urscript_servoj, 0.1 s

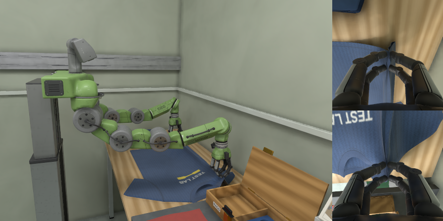R joints 10 54 20 33 135 128 123, 703 -299 91, 7 0 -100, 100 2 7, 0, tips 18 -9 145, 18 7 144, -18 8 144, -18 -8 144. L joints 11 50 23 34 133 131 -57, 694 308 91, 7 0 -100, 100 2 7, 3, tips 19 11 145, 18 -8 144, -18 -9 144, -18 9 144. Torso joints 617. Base. Camera 84 -1196 650, 32 92 -22, 94 -33 2
servoj([0.1676, 0.9424, 0.3447, 0.5735, 2.3513, 2.2427, 2.1545]) # right
rq_move(254) # right
set_thumb([0.018, -0.009, 0.145]) # right
set_index([0.018, 0.007, 0.144]) # right
set_middle([-0.018, 0.008, 0.144]) # right
set_ring([-0.018, -0.008, 0.144]) # right
servoj([0.1845, 0.8798, 0.4092, 0.5980, 2.3230, 2.2873, -0.9974]) # left
rq_move(249) # left
set_thumb([0.019, 0.011, 0.145]) # left
set_index([0.018, -0.008, 0.144]) # left
set_middle([-0.018, -0.009, 0.144]) # left
set_ring([-0.018, 0.009, 0.144]) # left
set_torso([0.617])
set_base([0.000, 0.000, 0.0000])

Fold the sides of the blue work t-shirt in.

servoj([0.1693, 0.8994, 0.4264, 0.6009, 2.3307, 2.2830, 2.1288]) # right
rq_move(255) # right
set_thumb([0.018, 0.012, 0.133]) # right
set_index([0.018, -0.022, 0.126]) # right
set_middle([-0.018, -0.022, 0.125]) # right
set_ring([-0.018, 0.022, 0.125]) # right
servoj([0.1873, 0.8451, 0.4606, 0.6561, 2.2941, 2.3459, -1.0355]) # left
rq_move(255) # left
set_thumb([0.019, -0.011, 0.133]) # left
set_index([0.018, 0.021, 0.127]) # left
set_middle([-0.018, 0.020, 0.127]) # left
set_ring([-0.018, -0.021, 0.126]) # left
set_torso([0.619])
set_base([0.000, 0.000, -0.0001])
